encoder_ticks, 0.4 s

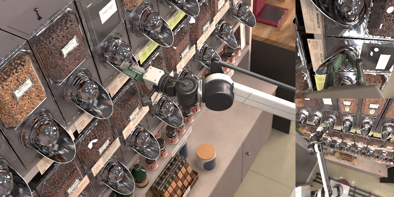R joints -29 5 60 -93 28 -11, 713 250 1828, 100 2 3, -3 24 97, 16. Torso joints 395. Base. Camera -86 1007 2857, 46 -49 -74, -82 -56 -14
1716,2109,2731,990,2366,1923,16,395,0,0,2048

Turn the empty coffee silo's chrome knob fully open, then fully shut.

1732,2089,2755,1020,2358,1707,0,394,0,0,2048
